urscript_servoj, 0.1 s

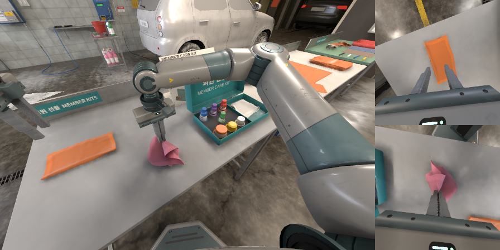R joints 100 10 -91 109 -80 87 -107, 473 60 944, 0 0 -100, -44 90 0, 3. L joints 121 73 -101 113 106 -103 -33, 478 448 1041, 0 0 -100, 96 26 0, 46. Torso joints 622. Base. Head -7 45. Camera 136 -7 1350, 70 -9 -71, -12 -99 0
servoj([1.7538, 0.1688, -1.5896, 1.9040, -1.3970, 1.5251, -1.8655]) # right
rq_move(249) # right
servoj([2.1107, 1.2658, -1.7571, 1.9779, 1.8443, -1.8047, -0.5740]) # left
rq_move(164) # left
set_torso([0.622])
set_base([0.000, 0.000, 0.0000])
set_head([-0.1204, 0.7809])

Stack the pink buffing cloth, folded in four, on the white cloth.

servoj([1.7268, 0.1528, -1.6090, 1.8504, -1.4317, 1.5140, -1.9044]) # right
rq_move(247) # right
